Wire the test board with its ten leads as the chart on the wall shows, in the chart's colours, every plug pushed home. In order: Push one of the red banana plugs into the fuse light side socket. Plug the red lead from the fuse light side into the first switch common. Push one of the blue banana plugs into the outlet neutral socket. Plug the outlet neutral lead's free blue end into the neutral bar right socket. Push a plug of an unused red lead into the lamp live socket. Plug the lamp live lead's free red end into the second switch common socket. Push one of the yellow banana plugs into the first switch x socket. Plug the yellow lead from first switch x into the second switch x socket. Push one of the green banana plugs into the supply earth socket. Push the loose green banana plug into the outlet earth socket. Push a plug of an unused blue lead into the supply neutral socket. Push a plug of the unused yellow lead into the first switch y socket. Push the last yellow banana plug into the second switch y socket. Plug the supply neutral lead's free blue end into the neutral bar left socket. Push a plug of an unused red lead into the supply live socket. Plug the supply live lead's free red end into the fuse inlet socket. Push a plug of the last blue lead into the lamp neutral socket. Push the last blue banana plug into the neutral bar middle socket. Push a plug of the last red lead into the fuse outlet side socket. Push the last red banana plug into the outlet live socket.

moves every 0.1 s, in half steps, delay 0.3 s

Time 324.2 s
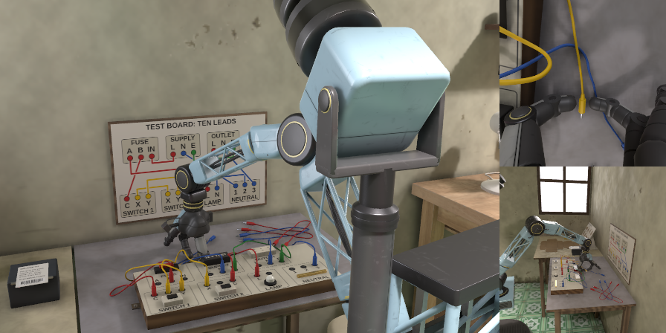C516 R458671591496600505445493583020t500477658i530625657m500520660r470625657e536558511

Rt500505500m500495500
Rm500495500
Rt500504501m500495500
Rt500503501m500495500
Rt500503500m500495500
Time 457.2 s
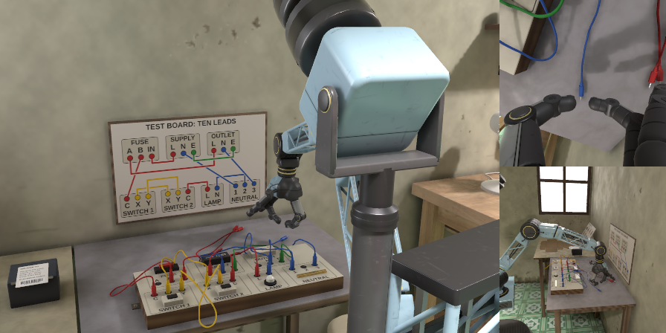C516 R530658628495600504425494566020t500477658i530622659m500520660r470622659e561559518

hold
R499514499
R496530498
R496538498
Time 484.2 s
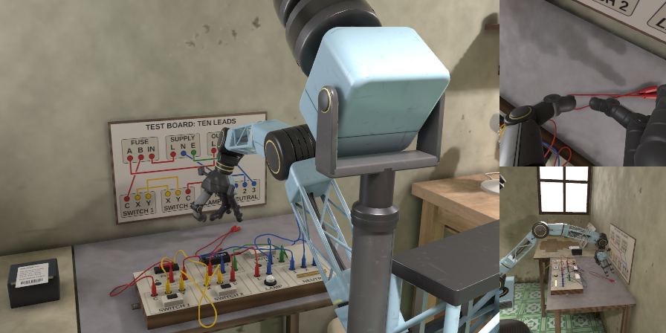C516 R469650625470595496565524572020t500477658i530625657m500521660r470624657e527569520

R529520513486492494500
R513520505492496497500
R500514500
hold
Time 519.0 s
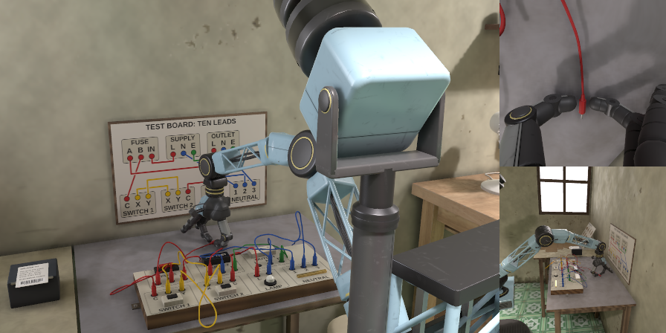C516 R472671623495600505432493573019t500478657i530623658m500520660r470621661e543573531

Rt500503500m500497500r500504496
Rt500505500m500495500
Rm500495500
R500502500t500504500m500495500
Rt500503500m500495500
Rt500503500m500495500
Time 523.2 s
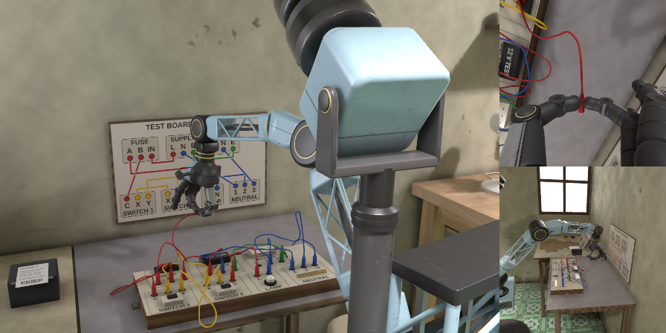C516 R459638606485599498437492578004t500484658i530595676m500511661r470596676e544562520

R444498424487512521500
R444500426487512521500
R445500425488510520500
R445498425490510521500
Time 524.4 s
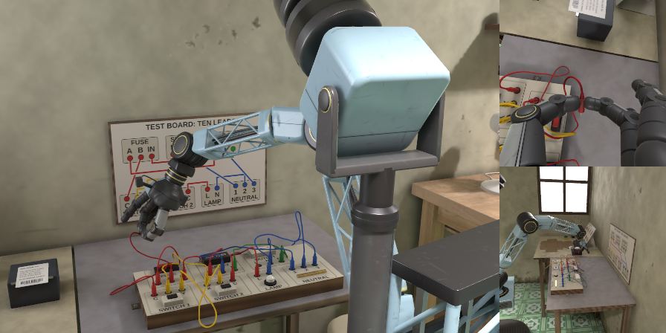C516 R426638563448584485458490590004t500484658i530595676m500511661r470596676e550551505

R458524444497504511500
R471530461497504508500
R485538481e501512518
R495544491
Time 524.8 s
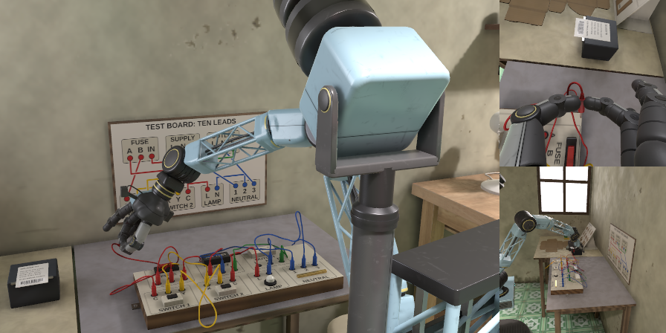C516 R415641549439578485464489593004t500484658i530595676m500511661r470596676e549549501

R500546500
R501542499
R501536499
R500524500
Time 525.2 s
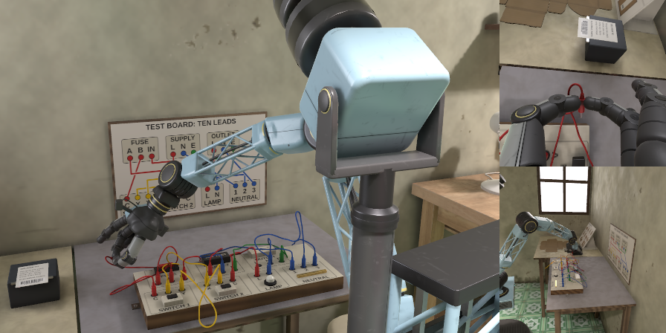C516 R412649545437576485465490593004t500484658i530595676m500511661r470596676e549551505

hold
hold
hold
R507506502500500503500
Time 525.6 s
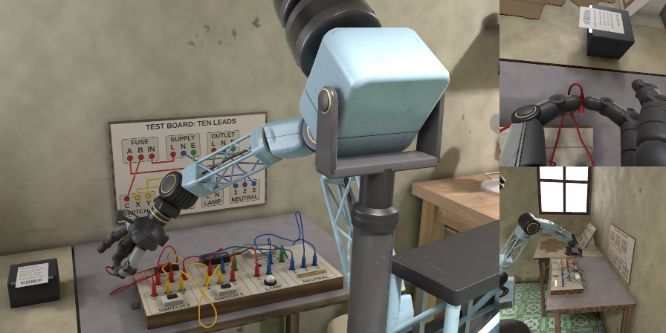C516 R412655545437576485465489593004t500484658i530595676m500511661r470596676e548553507

R513510505498500504500t500507496m500488493r500499500
R517514509497500506500m500490494
R514514509497500506500t500506497m500491495
R514512506t500505497
R513508505500500500500m500492496
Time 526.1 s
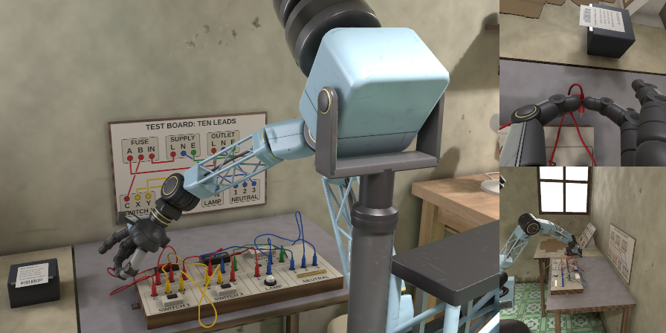C516 R413656545436575485465489593004t500484658i530595676m500511661r470595676e550553508

R510500502505500487500t500504498m500493496
R508496500508502476500
R504488499512502469500i500501500r500501500
R506490500514504468500
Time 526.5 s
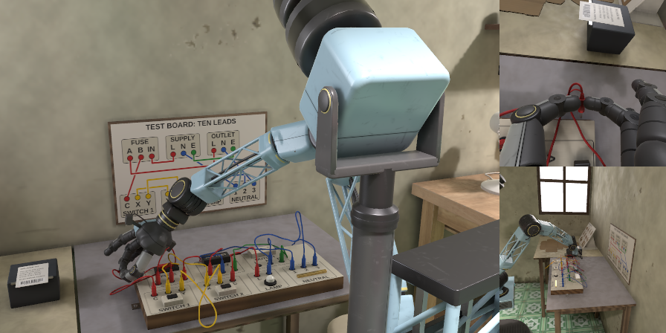C516 R416658546435574484466490593004t500484658i530595676m500511661r470594676e552554509

R504490502514504468500i500502499r500502499
R503490500514504468500i500502499m500493497r500502499
R504492502514504468500
R504492502512504466500i500502499r500502499
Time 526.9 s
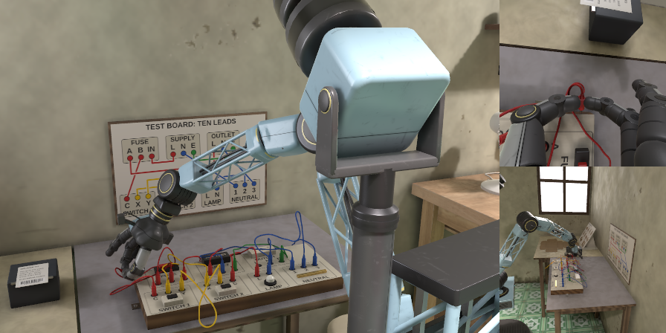C516 R417657547448585490465490593004t500484659i530596676m500512661r470596676e544550501

R506492500512502466500
R504494502514502468500
R506496500514502468500
R506496500515504466500
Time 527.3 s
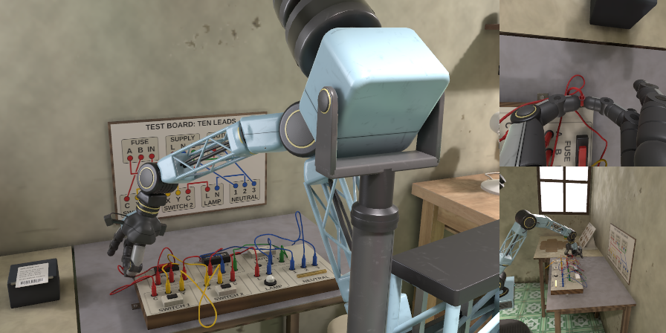C516 R419655547470595499466490593004t500484659i530598675m500512661r470598675e532549493

R504498502514504465500
R504498502512504466500i500501499r500502499
R504500502512504466500
R506500500512502469500
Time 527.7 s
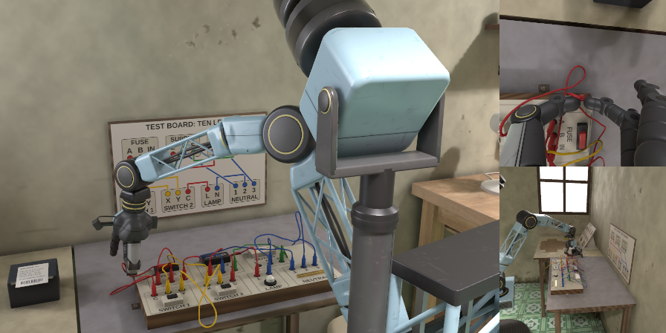C516 R421654548488599507465490593004t500484659i530598675m500512661r470598675e525551491

R503500500509500480500
R501500501504500490500
R501500501
hold
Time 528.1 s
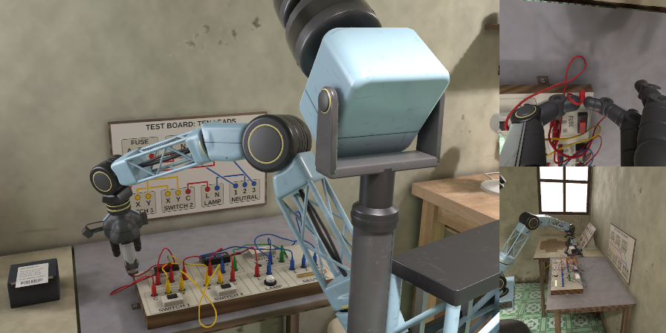C516 R422654548510598515466490593004t500484659i530599674m500512661r470600674e515555489

hold
hold
hold
hold
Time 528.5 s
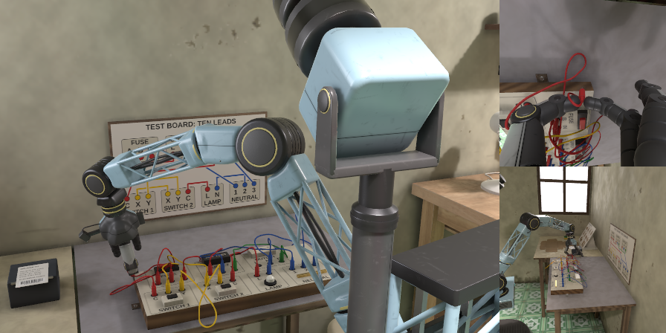C516 R422654548514598516465489593004t500484659i530599674m500512661r470600674e513556489

R501502499
hold
hold
R500498500
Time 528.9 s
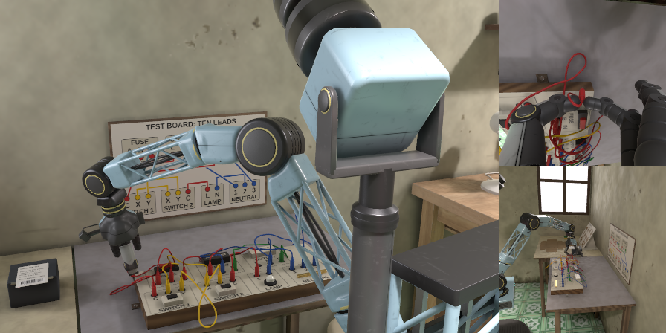C516 R422654548515598516465489593004t500484659i530599674m500512661r470600674e513556489

hold
Rt500508496i500504498m500488493r500503498
R500498500t500512493m500481488
R499494499t500516490i500501500m500476483r500500501
R497488500i500496502m500475483r500496502
R496474498i500494503r500494503
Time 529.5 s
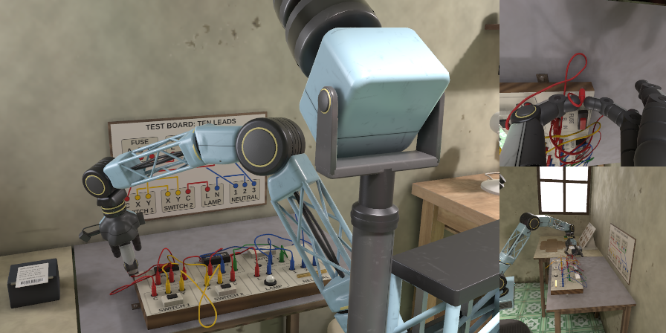C516 R422654548515598516465489593004t500484659i530600673m500512661r470600673e513556489

R496456498i500495503
R499438499i500497502r500497501
R506426500
R524428505499498501500
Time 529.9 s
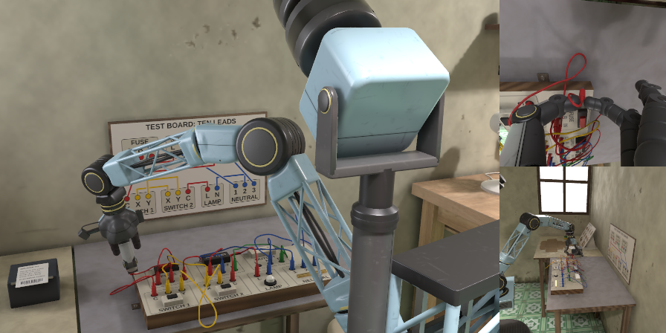C516 R422652548515598516465489593004t500484659i530599674m500512661r470598675e513556489

R552444511e548472493
R577462518496496501500
R591480521496496501500
R594488521494494503500
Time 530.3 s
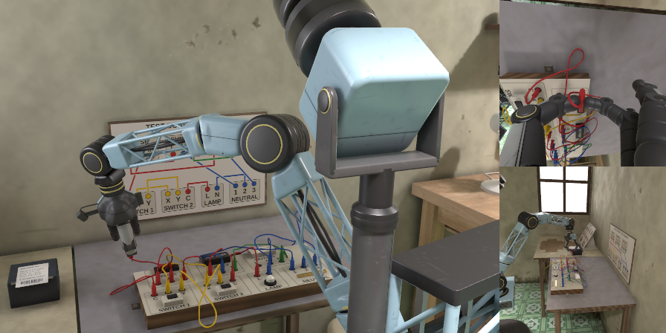C516 R424637548514598516465489593004t500484659i530596676m500512661r470595676e519552486

R597494521494494503500
R598498522493494501500
R598498522494494500500
R598498522494494500500
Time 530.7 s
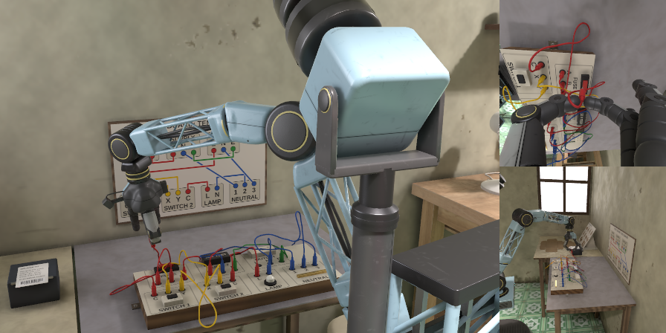C516 R440633551512598514462491592004t500484659i530596676m500512661r470595676e529546483

R598498522494494503500
R597500521494494503500
R598498522494494503500
R598498522494494500500
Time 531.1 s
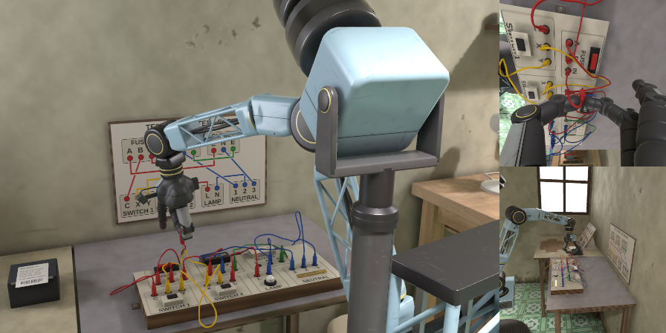C516 R459633555510599511458494590004t500484659i530596676m500512661r470595676e541541478

R598498522494494500500
R597502521494494500500
R597506521496496501500
R596510519496496501500
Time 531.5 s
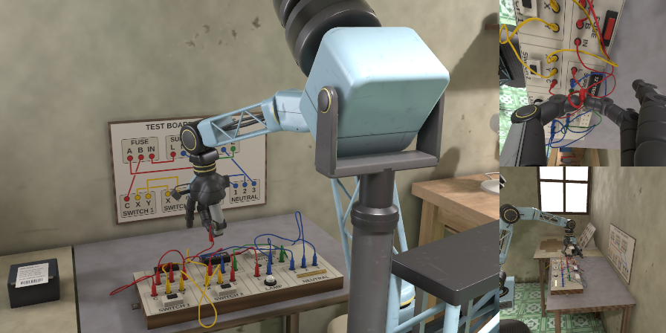C516 R479633559507599508454497589004t500484659i530596676m500512661r470595676e550538472

R591516518496496501500
R576522516
R551534513
R527540505499500499500
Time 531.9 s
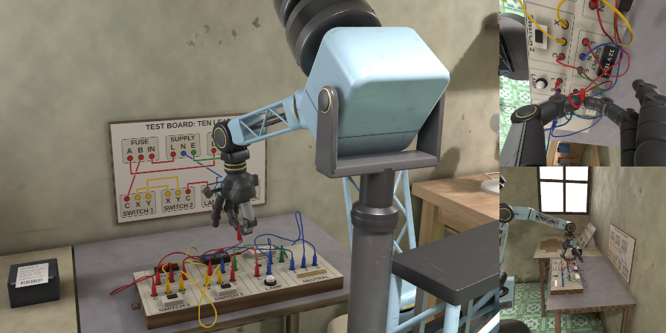C516 R498634563506600505451499587004t500484659i530596676m500512661r470595676e556536467

R510546502
R503544500
R500538500
R500526500
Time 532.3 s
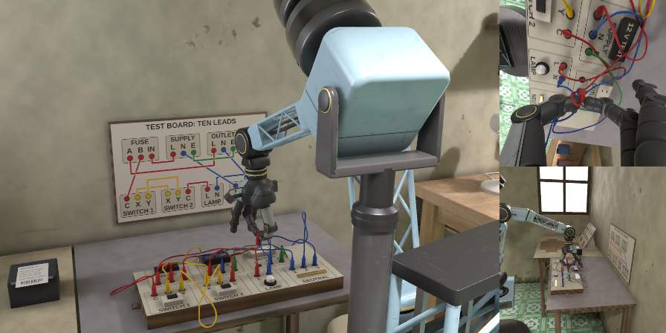C516 R509640565505600503450500586004t500484659i530596676m500512661r470595676e558536467

hold
hold
hold
hold
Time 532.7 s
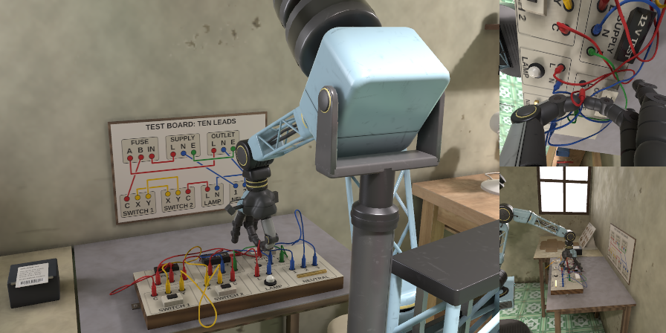C516 R510648565506600503450501586004t500484659i530596676m500512661r470595676e558536470

hold
hold
hold
hold
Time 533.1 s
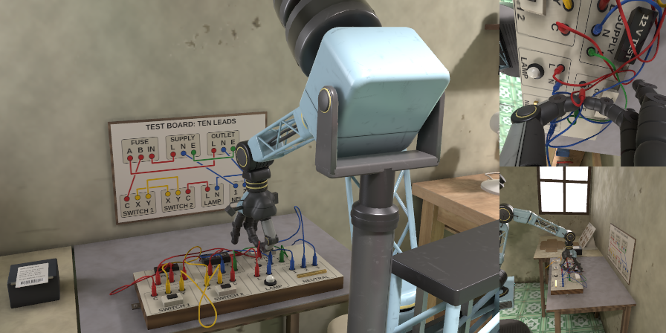C516 R510648565506600503450500586004t500484659i530596676m500512661r470595676e558536470

hold
hold
hold
R500502506499500501500
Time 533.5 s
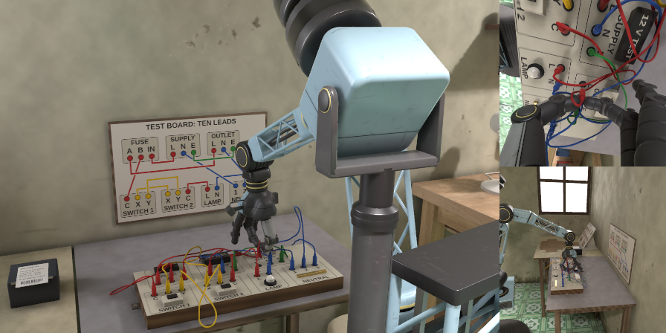C516 R510648565506600503450500586004t500484659i530596676m500512661r470595676e558536470

R498506510496500501500
R498510513494500503500
R500512511
R500512508499500501500
R500512503
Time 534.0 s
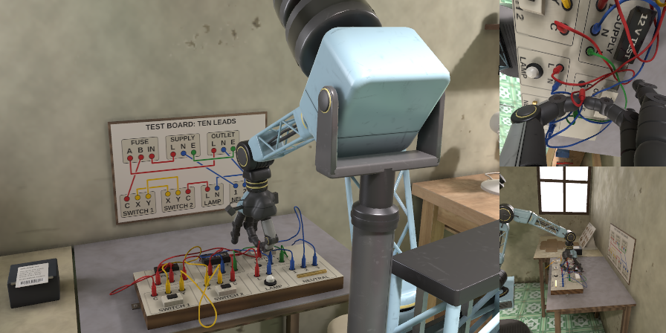C516 R510648566505600502449501586004t500484659i530596676m500512661r470595676e557537471

R500510500
R501508499
hold
hold
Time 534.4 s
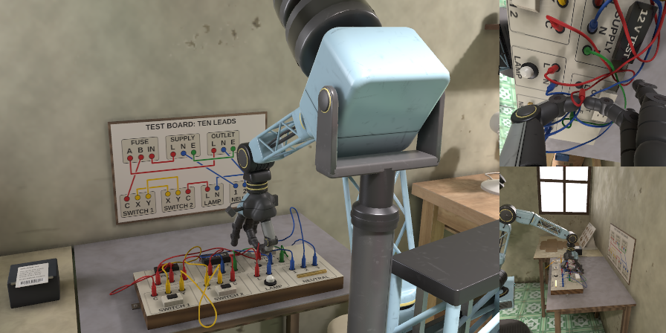C516 R509651568504600500449502586004t500484659i530596676m500512661r470595676e557537474

R499502499
R494500494
R490500490
R489500486
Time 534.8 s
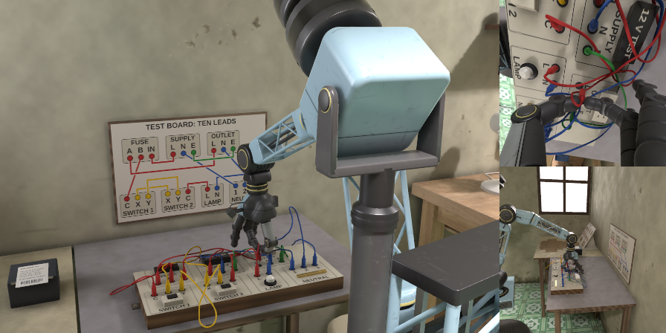C516 R509651568504600500449502586004t500484659i530596676m500512661r470595676e557537474

R488500484
R488498484
R492494491
R499490499
